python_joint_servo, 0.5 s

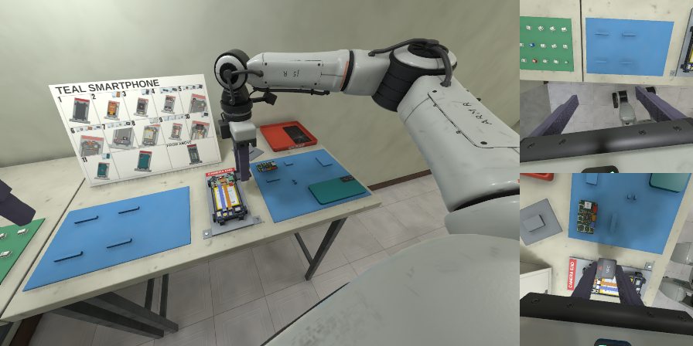R joints 108 35 -102 89 -75 89 -29, 501 -176 72, -1 1 -100, -99 15 1, 40. L joints -34 136 55 99 128 -92 44, 419 249 208, 0 0 -100, 0 -100 0, 128. Torso joints 290. Head -28 42. Camera 144 -40 406, 65 -35 -67, -48 -88 0
right.servo_j([1.878, 0.613, -1.772, 1.556, -1.312, 1.551, -0.507])
right.gripper.move(0.040)
left.servo_j([-0.600, 2.372, 0.955, 1.736, 2.226, -1.613, 0.768])
left.gripper.move(0.128)
torso.move(0.290)
head.move(-0.497, 0.733)

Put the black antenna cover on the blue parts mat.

right.servo_j([1.948, 0.928, -1.799, 1.869, -1.329, 1.582, -0.489])
right.gripper.move(0.038)
left.servo_j([-0.599, 2.373, 0.955, 1.735, 2.226, -1.614, 0.768])
